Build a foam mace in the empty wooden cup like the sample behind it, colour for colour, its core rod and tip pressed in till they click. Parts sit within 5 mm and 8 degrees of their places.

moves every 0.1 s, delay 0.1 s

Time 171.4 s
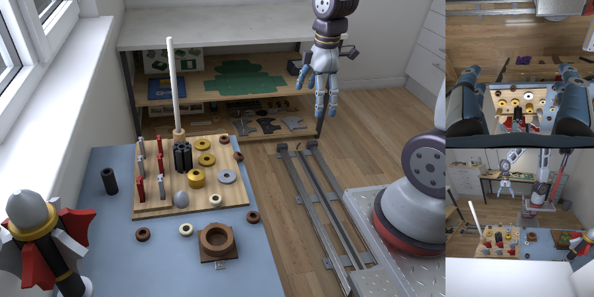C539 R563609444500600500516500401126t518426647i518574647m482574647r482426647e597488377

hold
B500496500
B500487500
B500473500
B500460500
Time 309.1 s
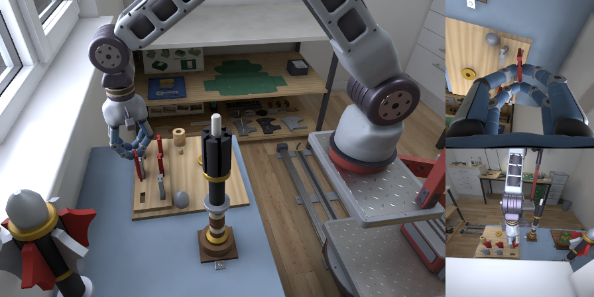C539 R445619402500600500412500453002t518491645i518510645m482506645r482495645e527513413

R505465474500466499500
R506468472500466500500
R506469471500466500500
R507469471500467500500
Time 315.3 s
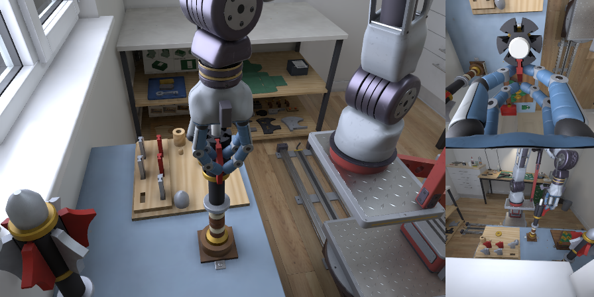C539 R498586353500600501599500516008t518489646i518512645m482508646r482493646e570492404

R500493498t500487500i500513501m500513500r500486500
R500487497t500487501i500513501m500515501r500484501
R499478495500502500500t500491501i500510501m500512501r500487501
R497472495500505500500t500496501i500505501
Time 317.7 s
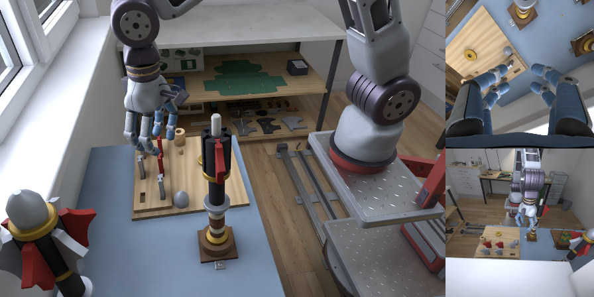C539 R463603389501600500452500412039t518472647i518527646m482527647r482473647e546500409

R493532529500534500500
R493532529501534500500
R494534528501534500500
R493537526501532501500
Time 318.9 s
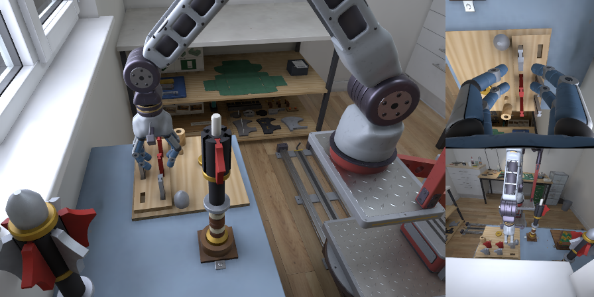C539 R457635410501600500402501483039t518472647i518527646m482527647r482473647e528511416

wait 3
R499508499t500504500i500497500m500496500r500504500
R499516498t500506500i500496500m500495500r500505500
R499523498i500496500m500495500r500505500
R500523499t500506500i500496500m500495500r500505500
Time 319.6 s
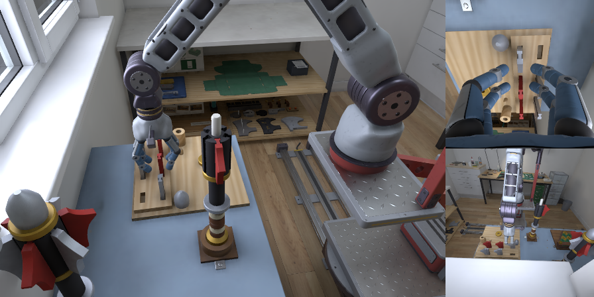C539 R457638409501600500402501483033t518476647i518525646m482524647r482475647e527513416

R499520500t500506500i500496500m500495500r500505500
R500513500t500506500i500496500m500495500r500505500
R500507500t500506500i500496500m500495500r500505500
Rt500506500i500496500m500495500r500505500
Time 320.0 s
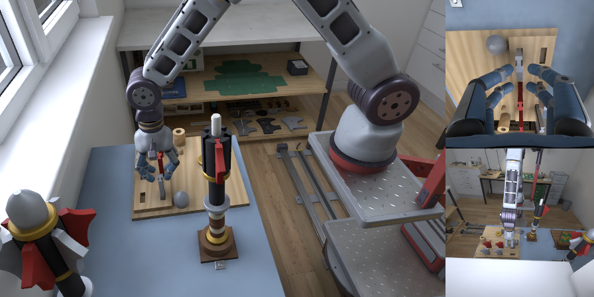C539 R457646409501600500402501483021t518483647i518521646m482518647r482481647e522517415

Rt500506500i500496500m500495500r500505500
Rt500506500i500496500m500495500r500505500
Rt500506500i500496500m500495500r500505500
R500499500t500501500i500501500m500494500r500505500
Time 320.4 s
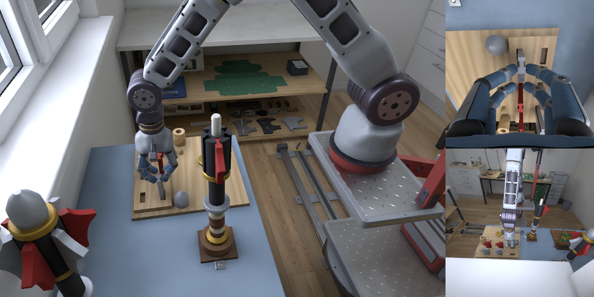C539 R457647409501600500402500483010t518490647i518517646m482513647r482487647e522517415

R500498500m500494500r500505500
R500492500m500494500r500506500
R500482500t500504499i500497499m500497499r500502499
R500475500t500509497i500489497m500491496r500509496
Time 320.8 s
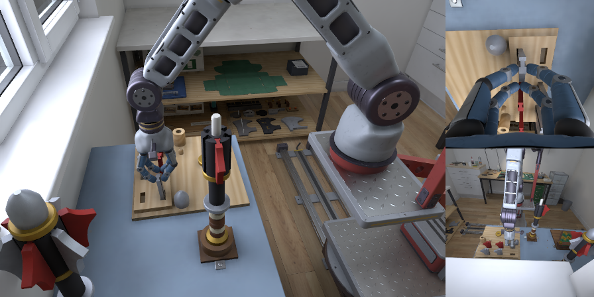C539 R457646409501600500402500483011t518491647i518518647m482507647r482492647e523516415

R500476500t500513494i500482493m500485491r500515491
R500482500t500513493i500480492m500483490r500517491
R500490500r500517491
hold
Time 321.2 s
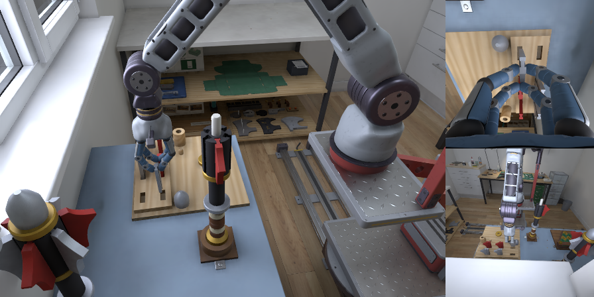C539 R457636409500600500402500483004t518495646i518515646m482505646r482494646e528512416

hold
R500494500500501500500
R501486500500502500500
R506474498500506500500
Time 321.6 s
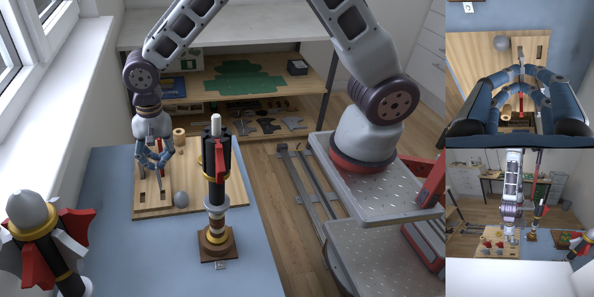C539 R457635409501600500401501483002t518495646i518513645m482505646r482494646e528511416

R513465495500511500500
R521457493500517500500
R528454492500522500500
R532454491500526500500
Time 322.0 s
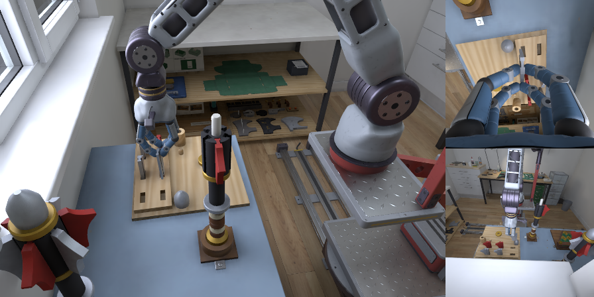C539 R462621407500600500400500498002t518495646i518513645m482505646r482494646e539504416

R534455491500527500500
R534456491500528500500
R535456490500529500500
R535457488500529500500
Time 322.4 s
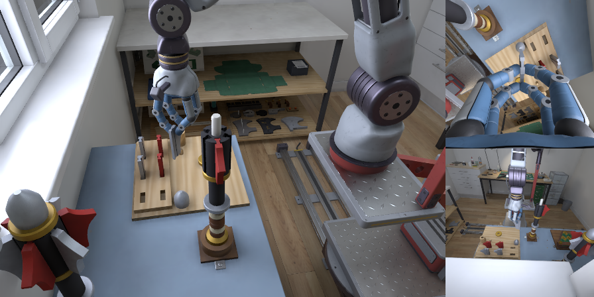C539 R476602404499600500407499536002t518495646i518513645m482505646r482494646e559494416

R536458487500530499500
R535458485500531499500
R534459483500531500500
R533459479500532500500
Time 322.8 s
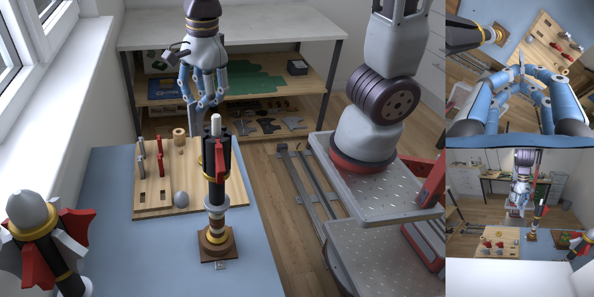C539 R491584398499600500431499573002t518495646i518513645m482505646r482494646e578489418

R532461475500533500500
R529465469501535500500
R525469464501535499500
R520476458500535499500
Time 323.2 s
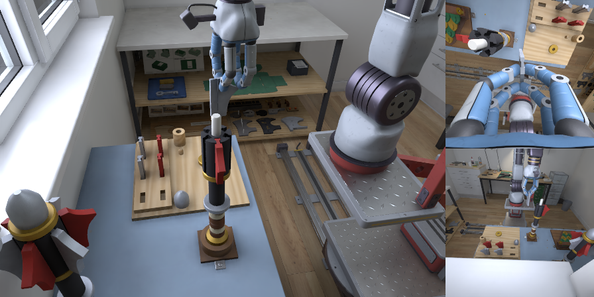C539 R505567388498600502472498596002t518495646i518513645m482505646r482494646e592487421

R515482453500535500500
R507493453500531500500
R501502458500526499500
R496508472500517499500
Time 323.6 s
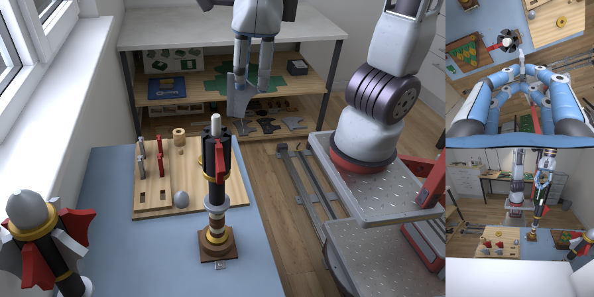C539 R511559369499600503520497598002t518495646i518513645m482505646r482494646e590487418

R494509486500509500500
R495505495
R498502499499501500500
R499500500
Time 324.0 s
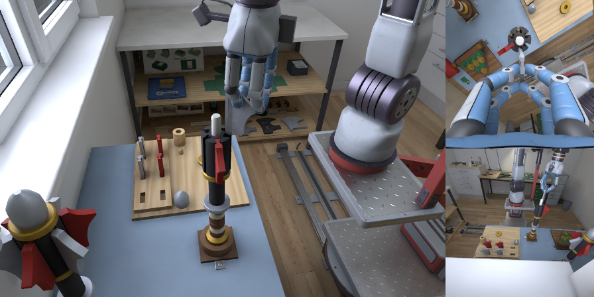C539 R509562361500600503536497593002t518495646i518513645m482505646r482494646e585488414

hold
hold
hold
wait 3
R500501501500499500500
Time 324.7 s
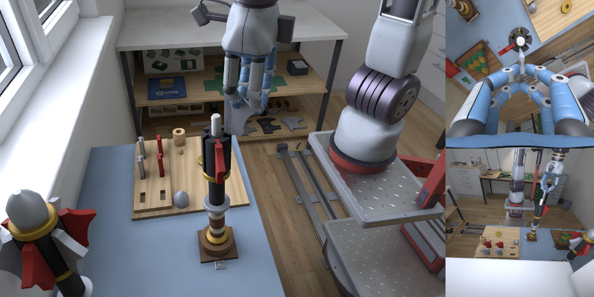C539 R509562361500600503537498593002t518495646i518513645m482505646r482494646e585488414

R499502502
R499503501500499500500
R500504500
R500506500
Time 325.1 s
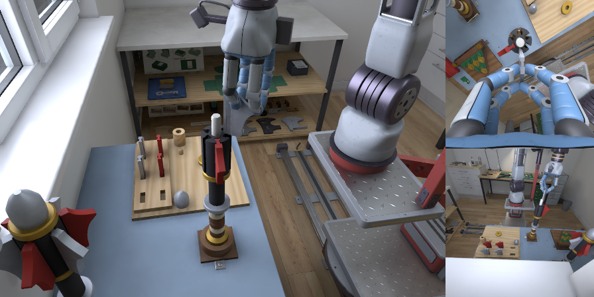C539 R509563361500600503535498593002t518495646i518513645m482505646r482494646e585488414

R500507500
R500506500
R500504500
hold
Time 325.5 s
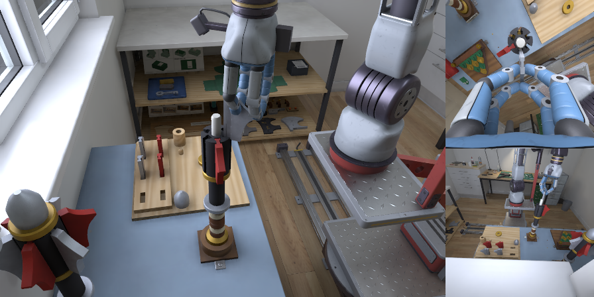C539 R509566361500600503535498593002t518495646i518513645m482505646r482494646e584488414

hold
hold
R499507500
R499515501
R499527501
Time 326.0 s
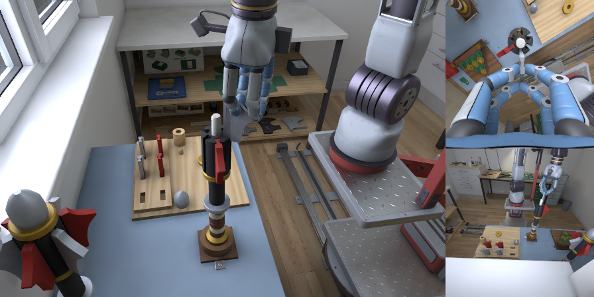C539 R509567361500600503535498593002t518495646i518513645m482505646r482494646e584488414

R500535500
R500535499500501500500
R500527500
R500518500
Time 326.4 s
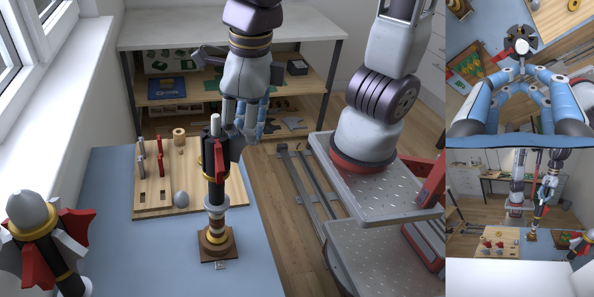C539 R508580361500600503536497593002t518495646i518513645m482505646r482494646e581488412

R500511500
R501505500
hold
hold
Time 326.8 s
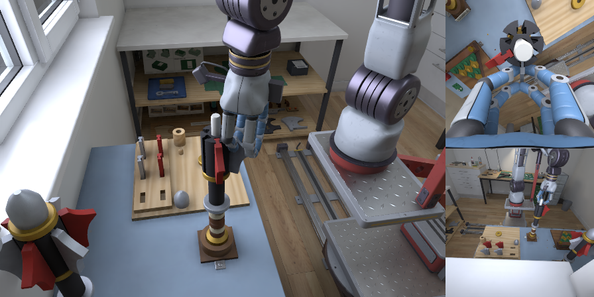C539 R508585361500600503536498593002t518495646i518513645m482505646r482494646e580489411

hold
R500500500t500505498i500491497m500492496r500509496
Rt500499500i500499500m500499500r500501500
R501495499i500501500m500501500r500499500
R503488499
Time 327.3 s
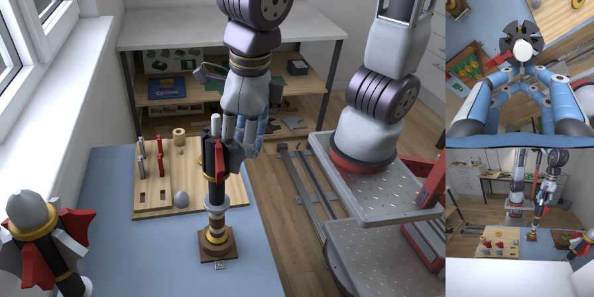C539 R508585361500600503536498593005t518493646i518514646m482506646r482493646e580489411

R505478499500499500500t500500499i500501499m500500499r500499499
R506472502500497500500m500501499
R506475513500489500500t500495500i500504500m500505500r500495500
R505484526500480500500t500489500i500509500m500510500r500491500
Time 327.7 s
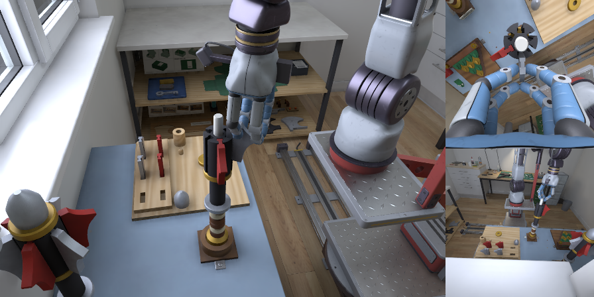C539 R511576362499600502533498594008t518492646i518516646m482507645r482492646e583488413

R501494536500472500500t500485500i500513501m500513501r500488501
R497500541500468500500t500487501i500513501m500514501r500487501
R491507544500466500500t500490501i500510501m500512501r500488501
R485512544500466500500i500505500
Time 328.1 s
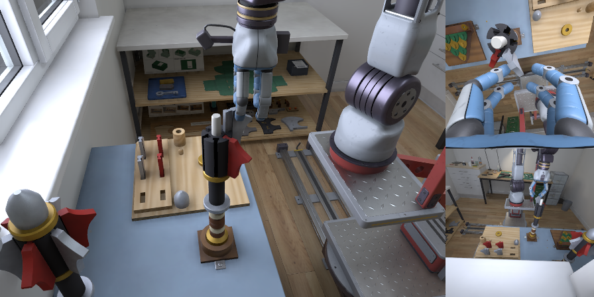C539 R510574377498600502492498600037t518476646i518530647m482521647r482478647e591487419

R479519543500466500500r500496500
R474523541500467500500i500499500
R470527538500468500500i500498500
R468528535500470500500i500497500
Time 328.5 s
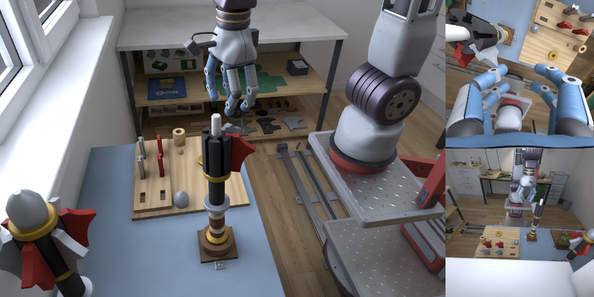C539 R501582395498600500447499585044t518472647i518532647m482527647r482473647e589487420

R466530531500472500500i500497500
R464530529500474500500i500497500
R463532527500475500500i500497500
R463532527500475500500
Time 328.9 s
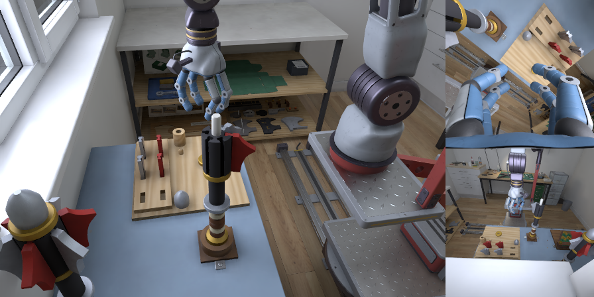C539 R487595408499600499418500557041t518472647i518529647m482527647r482473647e573489419

R463533525501476501500i500499500
R463533524501477501500
R463534524501477500500
R464536524500476500500
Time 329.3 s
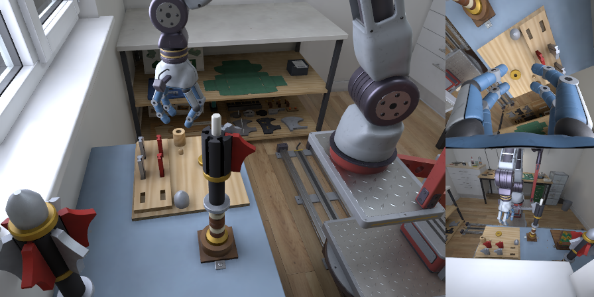C539 R471609419500600500403500526039t518472647i518528647m482527647r482473647e554496421

R467538523500477500500
R469539522500478501500
R475538519500482501500
R482535514500486501500
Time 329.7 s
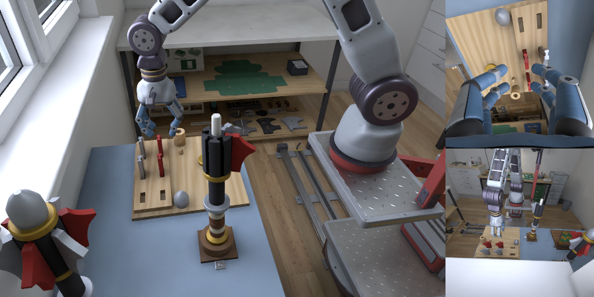C539 R457625429501600499400500493039t518472647i518528647m482527647r482473647e535506425

R490527508501492500500
R496518503501496500500
R500508500
R500503500500500501500
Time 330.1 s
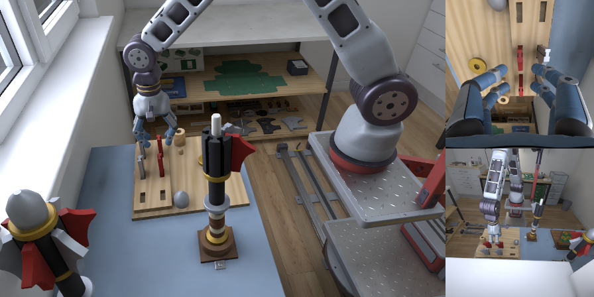C539 R454635432501600500402501482039t518472647i518528647m482527647r482473647e526513427

R500499500
hold
hold
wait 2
R500508500t500504500i500497500m500496500r500504500
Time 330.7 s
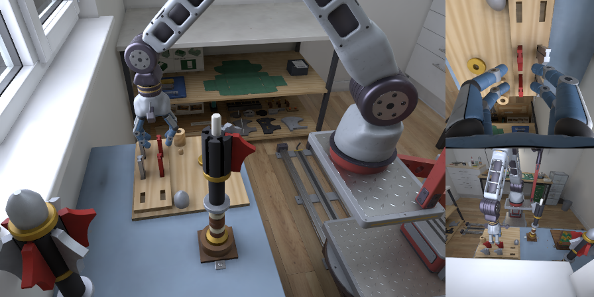C539 R453635432500600500402500483039t518472647i518528647m482527647r482473647e526513427

R499517499t500506500i500495500m500494500r500505500
R499523499t500506500i500495500r500505500
R500523500t500506500i500495500m500494500r500505500
R500520500t500506500i500495500m500494500r500505500
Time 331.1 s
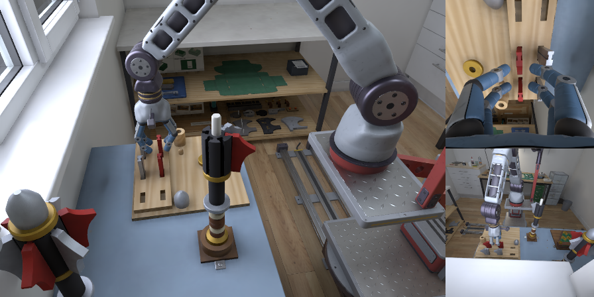C539 R453641432500600500402500483030t518478647i518524647m482522647r482477647e524515427

R500514500t500506500i500495500m500494500r500505500
R500507500t500506500i500495500m500494500r500505500
Rt500506500i500495500m500494500r500505500
Rt500506500i500495500m500494500r500505500
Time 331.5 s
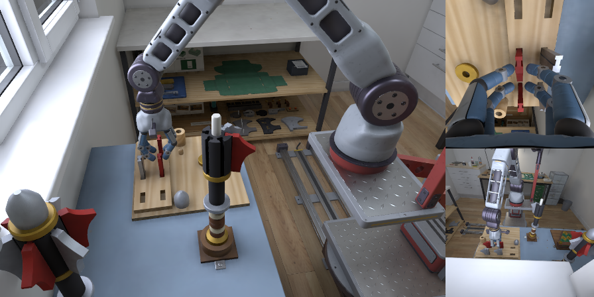C539 R453647432500600500402500483017t518485647i518518647m482516647r482483647e520518427

Rt500506500i500495500m500494500r500505500
Rt500501500i500499500m500494500r500505500
R500498500m500494500r500505500
R500495500t500500499i500500499r500505500
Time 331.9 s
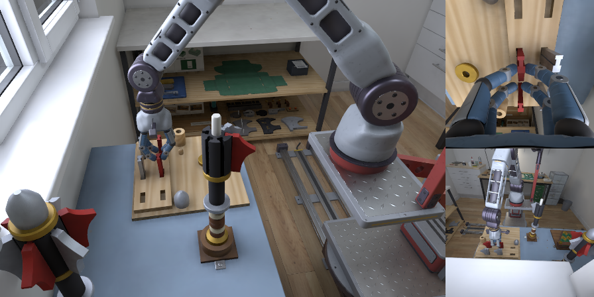C539 R453647432500600500402500483009t518490648i518515647m482509647r482488647e520518427

R500486500r500506499
R500477500t500504498i500495498m500496498r500503498
R500474500t500508497i500488496m500489494r500509495
R500478500t500512495i500482493m500482491r500515492
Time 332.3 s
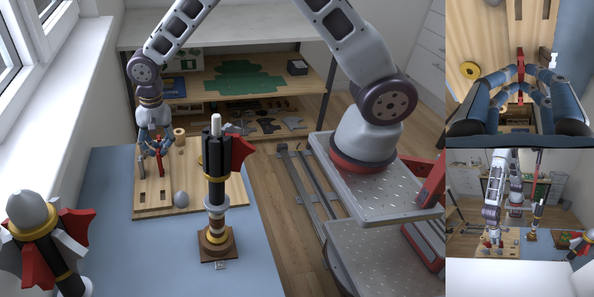C539 R453642432500600500402500483009t518490647i518515646m482506647r482492647e523516427

R500488500t500513494i500481492m500482490r500517491
R500496500r500517492
hold
Ri500484493
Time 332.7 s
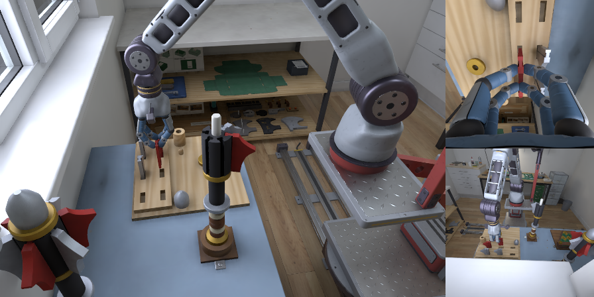C539 R453636432500600500402500483004t518492646i518512646m482504646r482493646e526513427

R500499500
R500495499
R501488498500501500500
R505478496500503500500
R511468492500506500500
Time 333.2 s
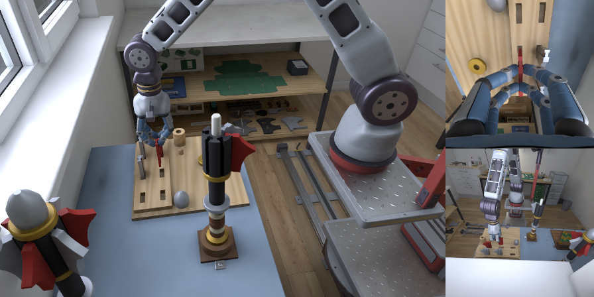C539 R454633431500600500401500483002t518493646i518511645m482504646r482493646e527512426

R518461487500509500500
R523459483500512499500
R527459480500513499500
R529460479499514500500
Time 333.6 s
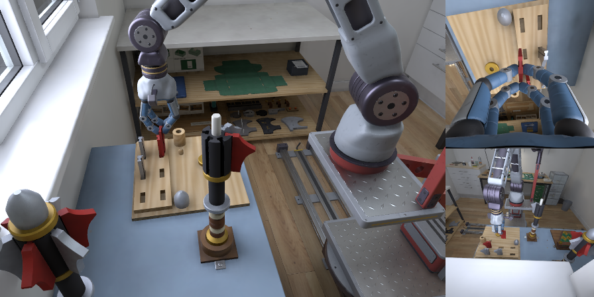C539 R460618426500600500400500496002t518493646i518511645m482504646r482493646e539503424

R530460479499515500500
R530461478500516499500
R531462477500516499500
R531462477500516500500
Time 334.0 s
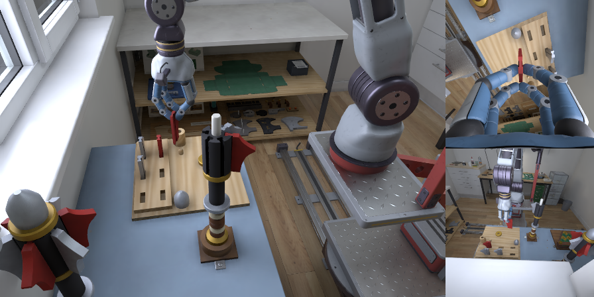C539 R473601417500600500402500517002t518493646i518511645m482504646r482493646e556495421

R531463477499515500500
R530463476499515499500
R530464474500516499500
R530465473500516499500
